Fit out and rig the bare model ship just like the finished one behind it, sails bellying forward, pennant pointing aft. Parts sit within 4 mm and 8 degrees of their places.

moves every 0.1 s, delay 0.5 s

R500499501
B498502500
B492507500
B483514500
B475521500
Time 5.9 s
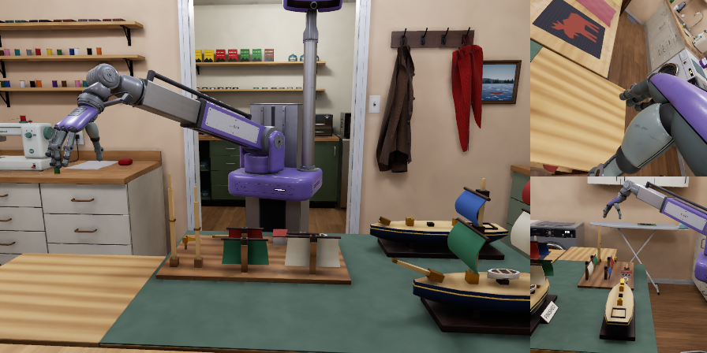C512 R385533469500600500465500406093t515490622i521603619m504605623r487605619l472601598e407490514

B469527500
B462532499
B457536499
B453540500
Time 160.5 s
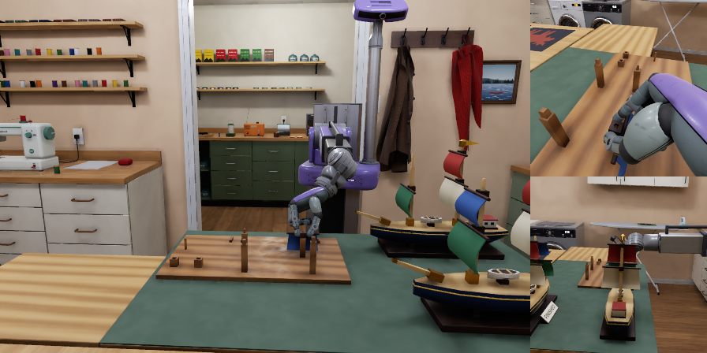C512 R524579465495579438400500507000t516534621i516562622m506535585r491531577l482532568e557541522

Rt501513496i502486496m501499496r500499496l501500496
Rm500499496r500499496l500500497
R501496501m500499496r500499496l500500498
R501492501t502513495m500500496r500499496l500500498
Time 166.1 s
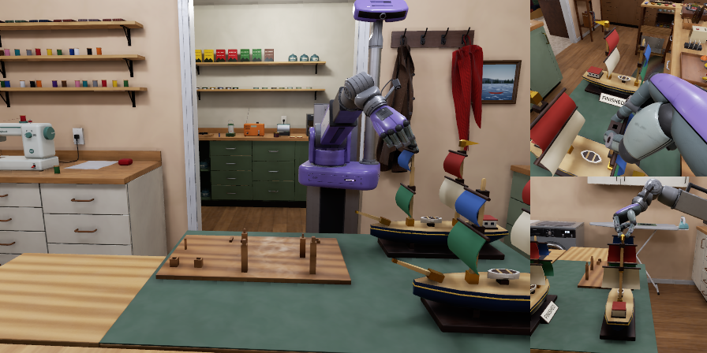C512 R596528481557582501495505400000t516534622i517560622m507532570r492529564l483531556e567496533

R499504502
R499504501
R499504501
R499504501
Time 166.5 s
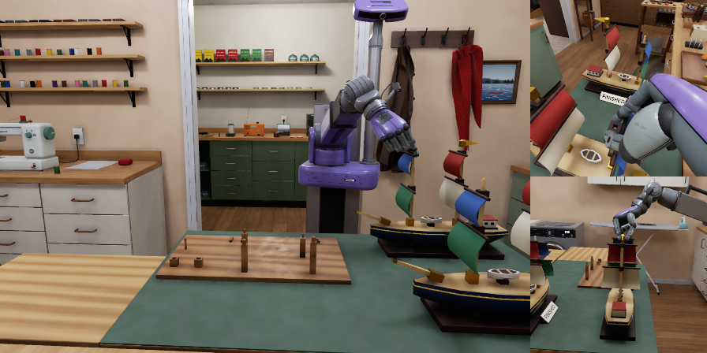C512 R596531481557582501495505400000t516534622i517560622m507532570r492529564l483531556e567498533

R500504501
R500505501
R499504501
R499503501
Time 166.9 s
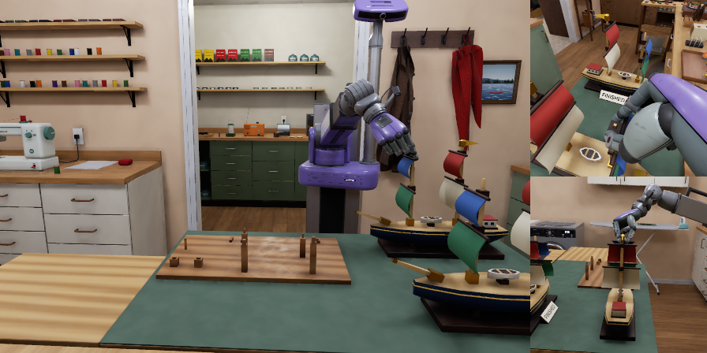C512 R596533481557582501495505400000t516534622i517560622m507532570r492529564l483531556e567500533

R499502502
R499502502
hold
hold
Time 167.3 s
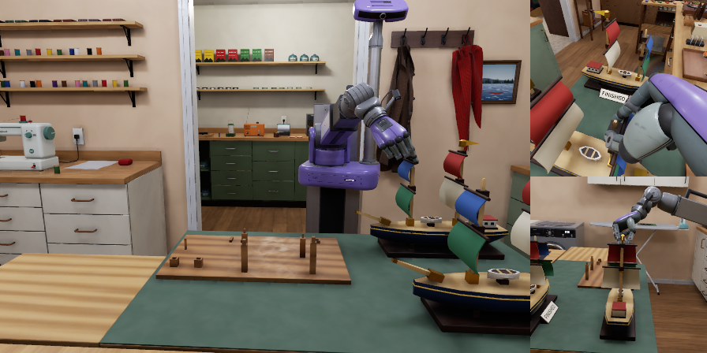C512 R597535481557582501495505400000t516534622i517560622m507532570r492529564l483531556e567502533

Rt502512495i500492498
Rt501504499i500497500r500500499
Rt500499500i500501500r499500500l499500500
Rr499500500l499500500
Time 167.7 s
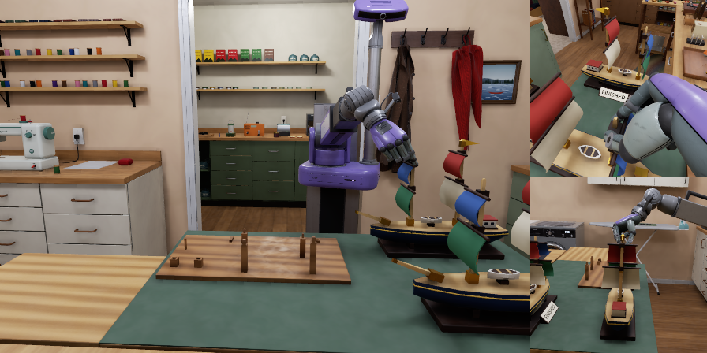C512 R597537481557582501494505400000t516534622i517560622m507532570r492529564l483531556e567503533

Rt499499500i500501500r500500499l501500500
Rt500499500r501500500l501500500
Rt500497500i500503501
Rt499493500i499508501m500501505r500500503l500500502
